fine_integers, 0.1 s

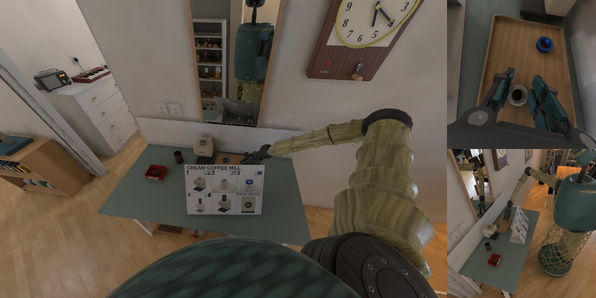R 698 -397 817, 39 42 -82, 74 -67 0, 37. Base. Head -21 44. Camera 127 -31 1628, 67 -26 -70, -36 -93 0
69838,-39712,81703,-25489,-11241,-8044,3724,0,0,0,-3723,7721

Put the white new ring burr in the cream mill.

69882,-39678,83633,-25504,-11245,-8050,2761,2,0,-4,-3702,7713
